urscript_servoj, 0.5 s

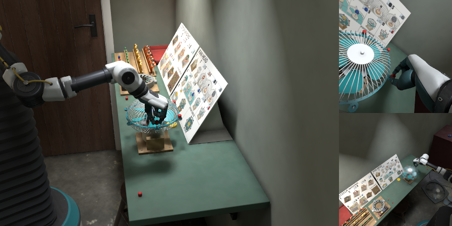R joints 17 55 76 44 -64 13, 473 -624 175, -2 1 -100, 92 -39 -2, 2, tips 15 35 124, 16 58 125, 6 45 63, -10 43 56, -22 42 51. Torso joints 439. Base. Camera -88 -1585 848, 47 73 -50, 84 -54 -1
servoj([0.2994, 0.9564, 1.3322, 0.7762, -1.1098, 0.2256])
rq_move(251)
set_thumb([0.015, 0.035, 0.124])
set_index([0.016, 0.058, 0.125])
set_middle([0.006, 0.045, 0.063])
set_ring([-0.010, 0.043, 0.056])
set_little([-0.022, 0.042, 0.051])
set_torso([0.439])
set_base([0.000, 0.000, 0.0000])

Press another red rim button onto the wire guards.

servoj([0.2853, 0.9452, 1.3206, 0.7698, -1.0781, 0.2223])
rq_move(254)
set_thumb([0.016, 0.045, 0.120])
set_index([0.017, 0.048, 0.121])
set_ring([-0.010, 0.044, 0.056])
set_little([-0.021, 0.041, 0.051])
set_base([0.000, 0.000, -0.0002])
